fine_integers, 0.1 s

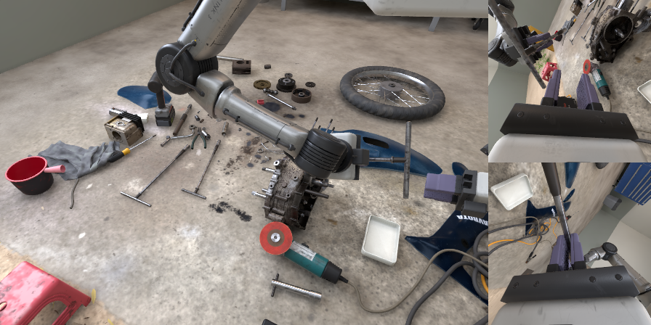R 41 -76 399, -54 66 -52, -70 0 72, 8. L 92 79 374, -41 -88 -26, -27 39 -88, 30. Base. Camera 548 -300 839, -73 -5 -68, -8 100 0
4134,-7632,39937,15813,-21770,-15007,839,9166,7913,37428,-198,-21600,15079,2987,0,0,0

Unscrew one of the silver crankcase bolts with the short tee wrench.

4077,-7863,39966,15808,-21761,-15019,0,9099,7707,37422,-198,-21594,15090,2987,1755,4235,-388
